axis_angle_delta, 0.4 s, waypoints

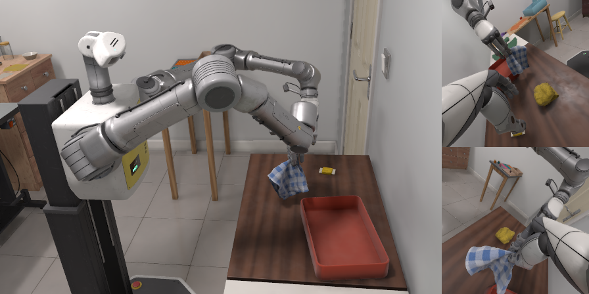R 609 123 960, 0 0 -100, -9 100 0, 0, tips 17 39 135, 24 52 135, 6 52 136, -11 51 132. L 651 339 930, 0 -2 -100, -3 100 -2, 59, tips 12 -13 134, 25 -88 136, 7 -88 135, -11 -89 131. Base. Camera 609 -1106 1681, -17 86 -47, 99 15 -8

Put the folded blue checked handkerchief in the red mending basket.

right position: -0.1 0.0 0.1; rotation: 0.36 -0.82 0.45 0.1; thumb: 0.3 2.3 -0.9; index: -0.3 -1.1 -0.5; middle: -0.1 -0.7 -0.4; ring: 0.0 0.0 0.0
left position: -0.1 0.0 0.1; rotation: 0.17 -0.98 -0.12 0.1; gripper: 6.0; thumb: 0.0 0.0 0.0; middle: 0.0 0.0 0.0; ring: 0.0 0.0 0.0
base: 7.1 5.1 -0.2
